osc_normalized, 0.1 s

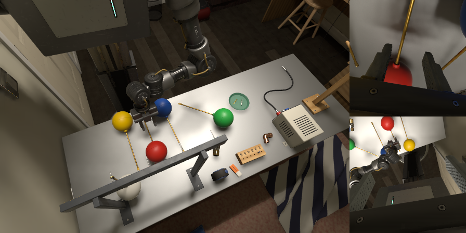R 384 -52 773, 0 0 -100, 0 -100 0, 110. L 297 91 79, 29 5 -96, -13 99 1, 48. Camera 677 86 915, -42 15 -90, 29 96 2

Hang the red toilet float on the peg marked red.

[0.000, 0.000, 0.000, 0.000, 0.000, 0.000, -1.00, 0.001, -0.016, 0.002, 0.000, 0.000, 0.000, 0.13]
